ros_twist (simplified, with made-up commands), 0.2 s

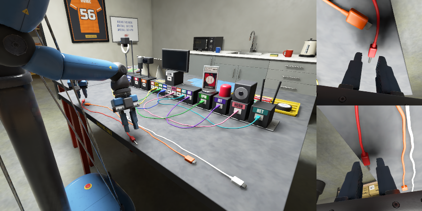R 171 -291 48, -8 -41 -91, 98 -21 1, 27. L 195 236 48, 24 35 -91, -83 55 -1, 27. Base. Camera -149 -762 377, 65 65 -39, 70 -71 -1

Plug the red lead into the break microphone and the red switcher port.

right_twist: {linear: {x: 0.000, y: -0.001, z: 0.002}, angular: {x: 0.00, y: 0.00, z: 0.00}}
right_gripper: {position: 0.027}
left_twist: {linear: {x: 0.000, y: 0.000, z: 0.000}, angular: {x: 0.00, y: 0.00, z: 0.00}}
left_gripper: {position: 0.027}
cmd_vel: {linear: {x: 0.000, y: 0.000}, angular: {z: 0.00}}
